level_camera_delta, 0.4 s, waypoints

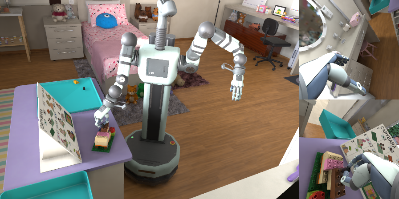R -208 802 981, -4 100 0, -71 -3 -71, 5, tips 15 26 90, 16 50 91, 5 38 53, -8 36 48. L 518 648 1132, 0 100 0, 14 0 99, 81, tips 13 10 103, 18 -89 104, 3 -90 105, -11 -90 102. Base. Camera 1688, 3 53 85, 100 -6 0

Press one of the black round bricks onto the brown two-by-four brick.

R499505500500500502495t501505498i501494497m500500500r500499501 L500500500 B500500500
